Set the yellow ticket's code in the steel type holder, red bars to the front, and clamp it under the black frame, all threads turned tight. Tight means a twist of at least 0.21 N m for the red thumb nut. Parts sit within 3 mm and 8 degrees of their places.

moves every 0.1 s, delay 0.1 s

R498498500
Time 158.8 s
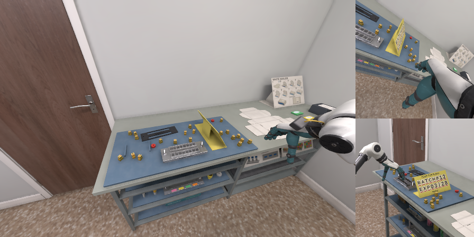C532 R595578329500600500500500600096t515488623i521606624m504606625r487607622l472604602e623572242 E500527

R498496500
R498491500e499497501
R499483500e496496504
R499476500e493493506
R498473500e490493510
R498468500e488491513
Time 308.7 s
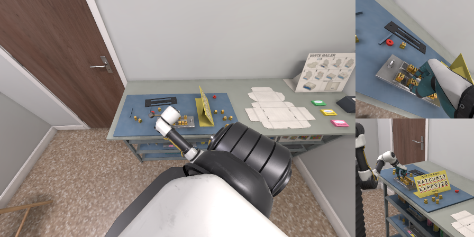C553 R489653364500600499502501600005t515532624i516558625m506545562r490543556l478542551e537626280 E454553

hold
R499499499
R499501499
R499502499t501506498i501494498
Rt500499500i500499500
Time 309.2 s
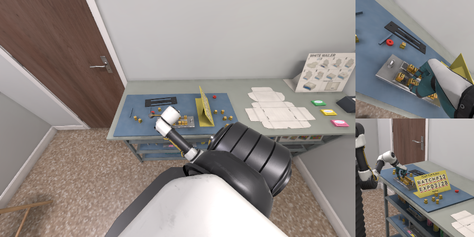C553 R489653364500600499502501600005t515532624i516558625m506545562r490543556l478542551e537626279 E454553

R499500500t500498500i500502500
Rt500496500i499504500
R499497499t500494500i499509499m500500502r500499502l500499501
R500492499m500497504r500496504l501498505
R497486499500501500500t500499500m500498508r500499505l500499504
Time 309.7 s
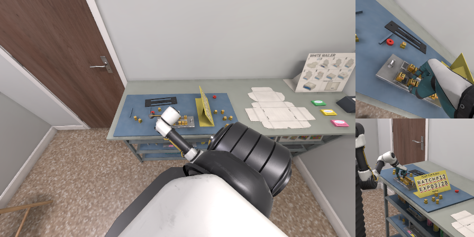C553 R488653364500600499502501600011t515528624i515562625m506545563r490543556l478541551e537626279 E454553

R493479501500502500500i500501500m500499504r500499503l501498504
R483478502500505500500m500500503r500501504l501499504
R471483504500508499500m500500502l501499504
R456490505500511499500r500501503l500501503
R442495507500514499500m500500502r500500502l500500502
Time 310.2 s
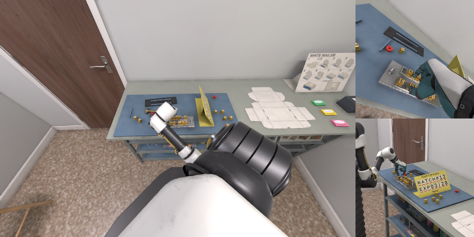C553 R483646365500600499508501600014t515526624i515568625m506543569r490541563l479539558e527626281 E454553

R433498509500517500500m500500502
R428498510500519500500m500500502r500499501
R430500509501518500500m500500502r500499501
R435503508501517500500m500500502
R445510506501514500500m500501502
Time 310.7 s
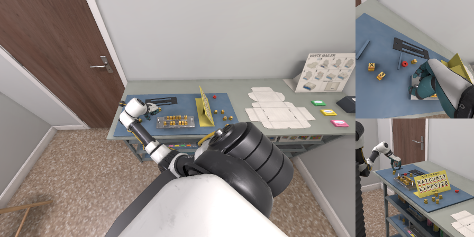C553 R453645369500600499534501594014t515526624i515567625m507543572r490541565l478539560e492617285 E454553

R458517505500511500500
R474520502500507500500
R486515500
R495509499
R499503499500501501500
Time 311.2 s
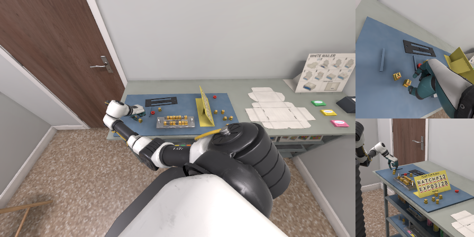C553 R435652371501600499549500587014t515526624i515567625m507543574r490540566l478539560e478606292 E454553

hold
hold
hold
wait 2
R501498498
hold
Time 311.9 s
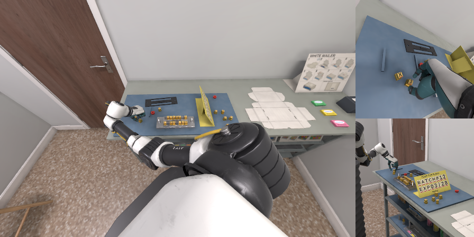C553 R434653372500600499550501587014t515526624i515567625m507543574r490540566l478539560e478606292 E454553

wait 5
R501500500501499500500
R501502501501498500500
R502505501
R501507501t500504500i500497500
R501508500
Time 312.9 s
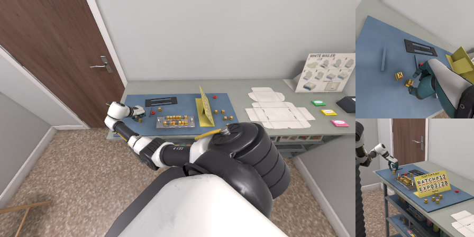C553 R435655372500600500549500587014t515526624i515567625m507543574r490540566l478539560e479606292 E454553

R500507499t500504500i500496500
R500504498t500503500i500496500
R500502498t500503500
R500500499t500503500i500496500
Rt500504500i500496500
